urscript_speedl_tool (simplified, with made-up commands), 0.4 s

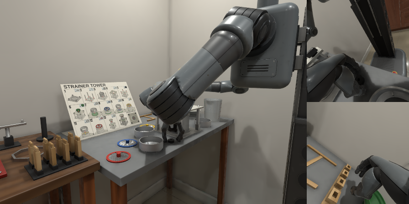R 114 206 1359, -16 97 18, -69 -24 68, 38, tips 16 20 123, 26 74 125, 6 74 125, -13 40 66. L 87 292 780, 0 100 -1, -97 0 -23, 46, tips 17 -15 124, 26 -78 125, 6 -78 125, -13 -40 67. Base. Camera 312, 0 15 99, 100 0 0

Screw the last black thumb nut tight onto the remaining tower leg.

right: speedl(in_tool([0.000, 0.000, 0.000, 0.00, 0.00, 0.00]), a=5)
right: rq_move(156)
right: set_thumb([0.000, 0.000, 0.000])
right: set_index([0.000, 0.000, 0.000])
right: set_middle([0.000, 0.000, 0.000])
right: set_ring([0.000, 0.000, 0.000])
left: speedl(in_tool([-0.001, 0.000, 0.014, 0.00, 0.00, 0.00]), a=5)
left: rq_move(134)
left: set_thumb([0.000, 0.000, 0.000])
left: set_index([0.000, 0.000, 0.000])
left: set_middle([0.000, 0.000, 0.000])
left: set_ring([0.000, 0.000, 0.000])
set_base([0.000, 0.000, 0.000])
